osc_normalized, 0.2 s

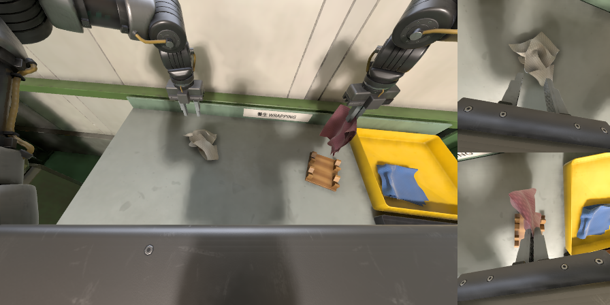R 500 -425 218, -2 -14 -99, -8 -99 14, 3. L 556 139 192, 0 0 -100, -6 -100 0, 37. Base. Head 0 58. Camera 119 0 602, 53 0 -85, 0 -100 0

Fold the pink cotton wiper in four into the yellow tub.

[0.036, -0.219, 0.009, -0.036, 0.004, -0.005, 0.94, 0.000, 0.000, 0.000, 0.000, 0.000, 0.000, 0.32, 0.000, 0.000, 0.000, 0.000, 0.000]
